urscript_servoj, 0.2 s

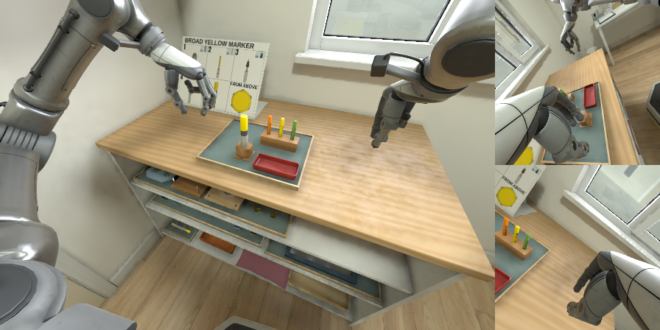R joints 95 68 -60 116 -102 95 -104, 542 -170 181, 0 0 -100, 99 -16 0, 10, tips 16 32 134, 17 68 135, 6 47 80, -11 43 71. L joints 58 68 -14 113 112 -93 -13, 551 269 191, 0 0 -100, -26 96 0, 35, tips 14 -25 134, 26 -76 135, 6 -77 135, -11 -43 71. Torso joints 471. Base. Camera 136 21 416, 72 18 -68, 24 -97 0
servoj([1.6584, 1.1929, -1.0478, 2.0182, -1.7771, 1.6504, -1.8152]) # right
rq_move(232) # right
set_thumb([0.016, 0.032, 0.134]) # right
set_index([0.017, 0.068, 0.135]) # right
set_middle([0.006, 0.047, 0.080]) # right
set_ring([-0.011, 0.043, 0.071]) # right
servoj([1.0062, 1.1813, -0.2404, 1.9667, 1.9578, -1.6277, -0.2290]) # left
rq_move(169) # left
set_thumb([0.014, -0.025, 0.134]) # left
set_index([0.026, -0.076, 0.135]) # left
set_middle([0.006, -0.077, 0.135]) # left
set_ring([-0.011, -0.043, 0.071]) # left
set_torso([0.471])
set_base([0.000, 0.000, 0.0000])

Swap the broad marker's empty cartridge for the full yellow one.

servoj([1.6581, 1.1933, -1.0473, 2.0182, -1.7762, 1.6497, -1.8154]) # right
rq_move(229) # right
set_thumb([0.015, 0.031, 0.134]) # right
set_index([0.016, 0.069, 0.135]) # right
set_ring([-0.011, 0.043, 0.072]) # right
servoj([1.0783, 1.0832, -0.2891, 1.8865, 1.9785, -1.6900, -0.3587]) # left
rq_move(167) # left
set_index([0.026, -0.077, 0.136]) # left
set_base([0.000, 0.000, 0.0006])
